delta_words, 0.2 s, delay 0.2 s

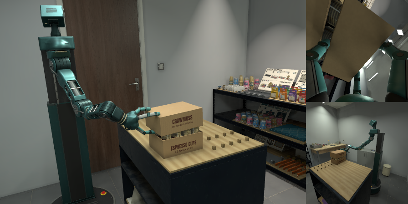R -17 326 1090, 91 4 42, 4 -100 2, 122, tips 0 -80 151, 56 32 152, -55 32 153. Base. Camera 534, -1 22 98, 100 5 0

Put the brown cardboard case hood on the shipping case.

R left 3 down 20 near 2 tipaway 1 tipright 2 close 15t500517503i493489501m505491501 B500500500
